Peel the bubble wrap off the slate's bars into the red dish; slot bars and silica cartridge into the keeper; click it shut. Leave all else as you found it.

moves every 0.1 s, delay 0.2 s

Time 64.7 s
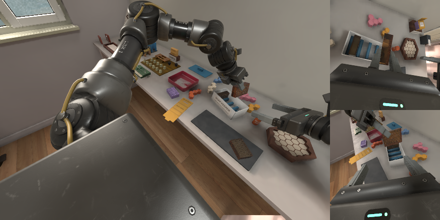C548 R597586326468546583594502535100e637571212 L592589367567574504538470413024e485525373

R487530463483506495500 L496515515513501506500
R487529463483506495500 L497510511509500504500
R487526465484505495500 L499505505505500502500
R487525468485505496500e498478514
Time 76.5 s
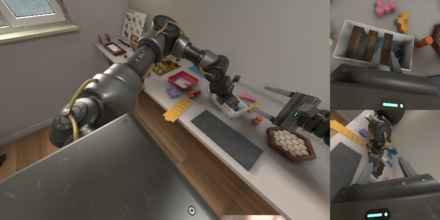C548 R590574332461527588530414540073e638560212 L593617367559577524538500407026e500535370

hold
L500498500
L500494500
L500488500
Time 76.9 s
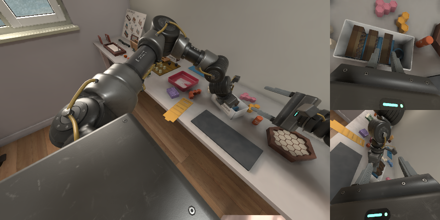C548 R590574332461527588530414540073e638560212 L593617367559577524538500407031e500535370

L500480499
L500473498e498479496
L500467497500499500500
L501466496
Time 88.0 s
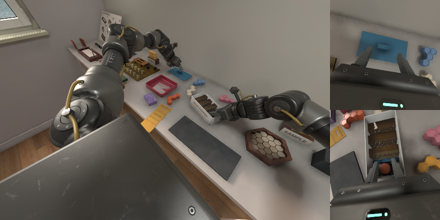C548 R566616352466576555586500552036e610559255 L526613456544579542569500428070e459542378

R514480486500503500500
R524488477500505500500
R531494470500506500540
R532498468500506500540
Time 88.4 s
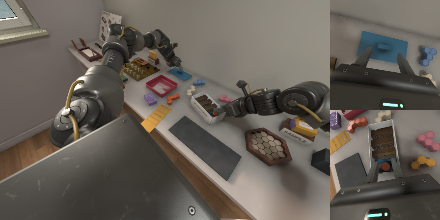C548 R569607349468576556587500550036e614555252 L526613456544579542569500428070e459542378

R529500471500506500540
R521501480500504500540
R512501488500503501536
R505500495
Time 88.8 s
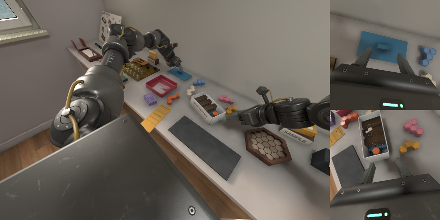C548 R583606335474576559591500541071e626555237 L526612457544579542569500428070e459542378

R501500498500500500500
hold
hold
hold
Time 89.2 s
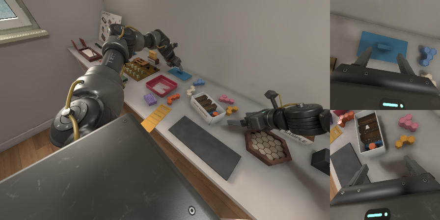C548 R585606333474576560592500540100e628556236 L526613456544579542569500428070e459542378

hold
L503507502
L506514505
L508518507501500499500
L509519508
L508517508
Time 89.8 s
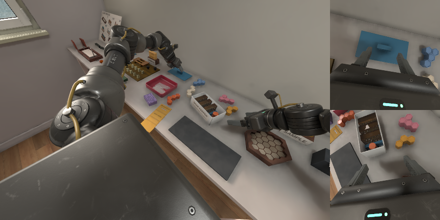C548 R585606333474576560592500540100e628556236 L527615458544579542569500428070e461544378

L508513507
L505508505
L504504503
L501502501
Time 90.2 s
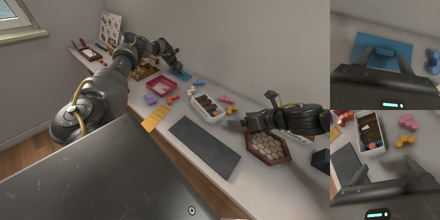C548 R585606333474576560592500540100e628556236 L530623461544579543569500428070e469550378

hold
hold
L500499500500500500472
hold
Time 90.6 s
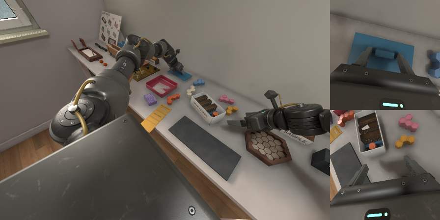C548 R585606333474576560592500540100e628556236 L531624462545579543569500428070e471551378

hold
hold
hold
hold
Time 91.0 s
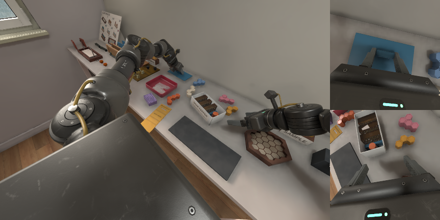C548 R585606333474576560592500540100e628556236 L531624462545579543569500428049e471551378

L500499500500500500491
L500492500
L500484498
L503477488500501500500
R500499499 L506473476500502500500
L510474463500503500500
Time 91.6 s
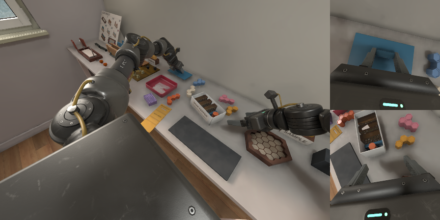C548 R585606333474576560592500540100e628556235 L531621461545579543569500428049e470549378

L514479454500504500500e473479497
L516483449500505500500e478482497
L516486447499505500500
L517488446499505500500
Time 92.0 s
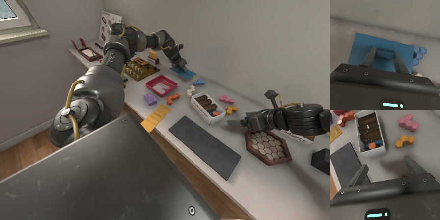C548 R585606333474576560592500540100e628556236 L536611448546578542567501425049e459540378

L516490447499505500500
L516492447499505500500
L516493447500505500500
L517493446500505500500e505491499
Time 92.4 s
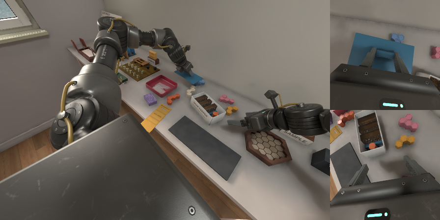C548 R585606333474576560592500540100e628556236 L543605423549579538561500420049e452535376

L517493446499505500500e509489499
L517495446499505500500e513489499
L517496446500505500500e518489499
L516498447500505500500
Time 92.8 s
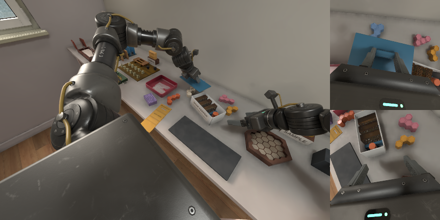C548 R585606333474576560592500540100e628556236 L549603403551579534556500417049e454532376

L516499447500505500500
L515502449499505500500
L514504454499504500500
L511504465500503500500
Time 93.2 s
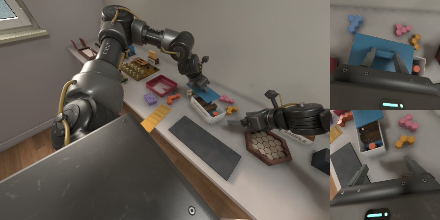C548 R585606333474576560592500540100e628556236 L556602380554578531549500413049e463528376

L506503479500502500500e517494497
L502502489
L500500496500501500500
hold
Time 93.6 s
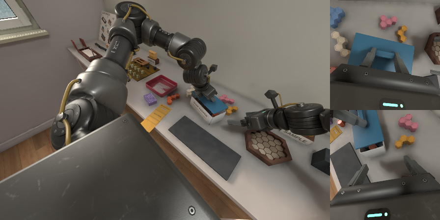C548 R585606333474576560592500540100e627556236 L561604364555579528545500411049e474525375

L500499501
hold
L500501500
L500503500
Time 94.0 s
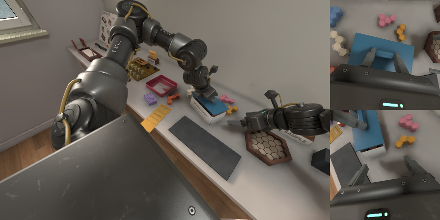C548 R585606333474576560592500540100e628556236 L561604364555579528545500411049e474525374

L500506500
L500508500500500499500
L499509499
L499508499
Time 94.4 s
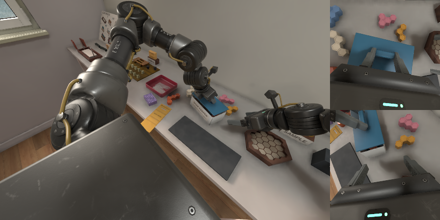C548 R585606333474576560592500540100e628556236 L561606364555579528545500411049e474527375

L500506499
L500504500
hold
L500502500500500499500
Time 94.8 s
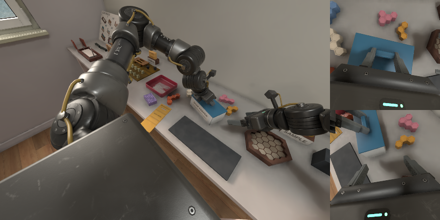C548 R585606333474576560592500540100e628556236 L561609364556578528545500411049e475529376

hold
hold
L500504500500500500500
L500505500
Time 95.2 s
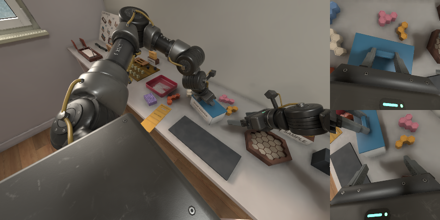C548 R585606333474576560592500540100e628556236 L561609364556578528545500411049e474530376

L500508500499500501500
L500511500499500502500
L500515500499500502500
L500518500498500503500
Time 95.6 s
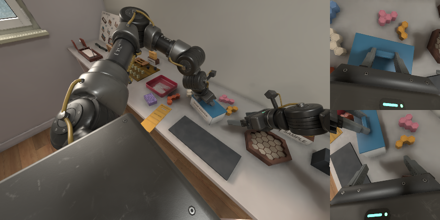C548 R585606333474576560592500540100e628556236 L562609364556578528545500411049e475530376

L500520500
L500521500498500504500
hold
hold
L500519501498500503500
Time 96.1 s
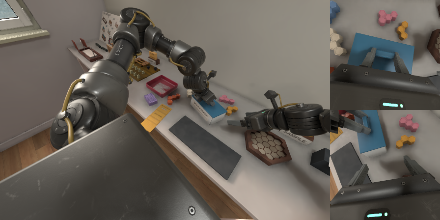C548 R586606334474576560592500540100e629556237 L562609365556578528545500411049e476530377

L500516501
L500510501499500502500
L500504500499500501500
L501501500500500500500
L501499500
L501498500
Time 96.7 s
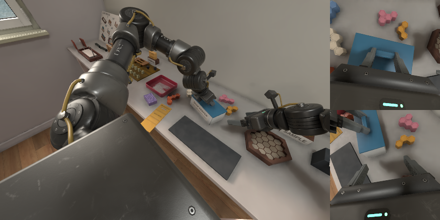C548 R585606333474576560592500540100e628556236 L561609364555578528545500411049e474530376

hold
hold
hold
L500499500
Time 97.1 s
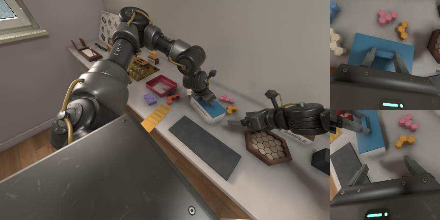C548 R585606333474576560592500540100e628555236 L561609364555579528545500411049e475530375

L501501500500500500522
hold
hold
hold
hold
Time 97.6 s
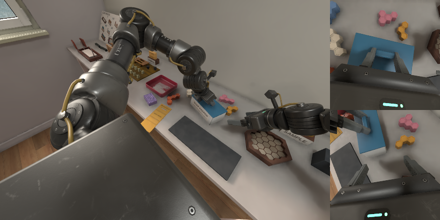C548 R585606333474576560592500540100e628556236 L562609364555578528545500411050e475530376

hold
L499499500
L498495499
L497490498e497490498
L494481497e493483497
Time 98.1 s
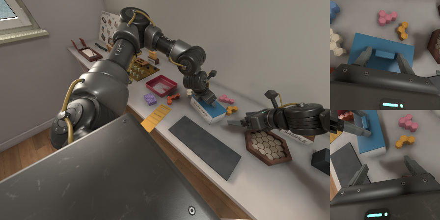C548 R585606333474576560592500540100e628556236 L562609364555579528545500411071e474529375

L491471496
L489462495
L488458494
L488458494
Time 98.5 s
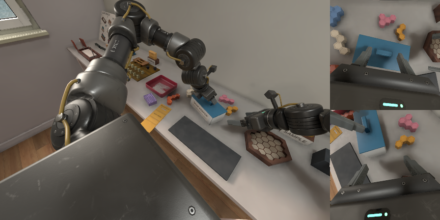C548 R585606333474576560592500540100e628556236 L559601363555579528545500411071e472524374

L490464495500500500529e485476490
L493474496
L496484498
L498493499
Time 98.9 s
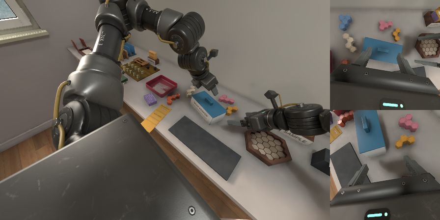C548 R585606333474576560592500540100e628556236 L554583360556578528545500411071e464511370

hold
hold
hold
hold
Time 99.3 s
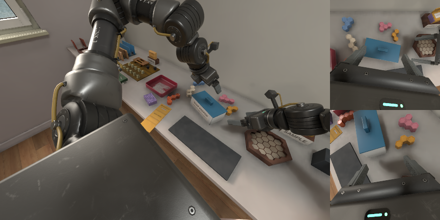C548 R585606333474576560592500540100e628556236 L553580360556578528545500411100e463510369

hold
hold
hold
hold
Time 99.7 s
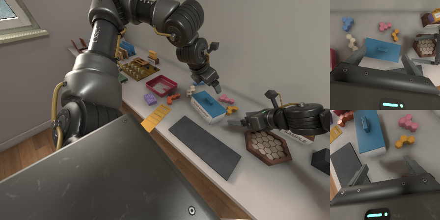C548 R585606333474576560592500540100e628556236 L553580360556578528545500411100e463510369

hold
hold
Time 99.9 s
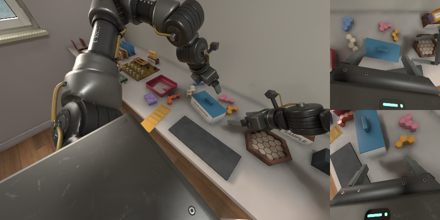C548 R585606333474576560592500540100e628556236 L553580360556578528545500411100e463510369

hold
hold
hold
hold
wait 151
done
